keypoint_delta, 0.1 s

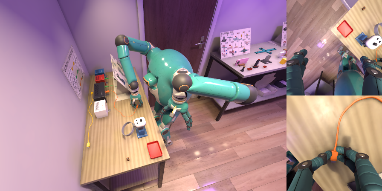R -107 820 728, 1 100 0, -99 1 16, 9, tips 0 -14 145, 12 12 146, -12 13 146. L 125 542 381, 0 100 0, -83 0 56, 126, tips 0 75 145, 12 -74 147, -12 -74 147. Base. Camera 837, -5 69 72, 100 7 0

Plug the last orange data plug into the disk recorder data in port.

R500488500491500502509500498t500513495i500492497m500490497 L500500500 B500500500
